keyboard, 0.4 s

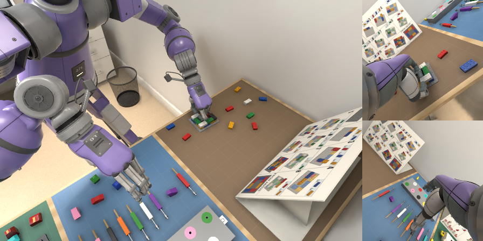R -139 430 231, 0 100 0, 85 0 -52, 96, tips 15 -12 123, 21 106 124, 4 106 125, -13 107 122. L 47 642 592, 1 100 1, -55 0 84, 4, tips 18 -33 106, 19 -59 108, 6 -44 63, -11 -43 56. Base. Camera 655, -3 75 67, 100 4 0

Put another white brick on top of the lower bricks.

L> f3 x4
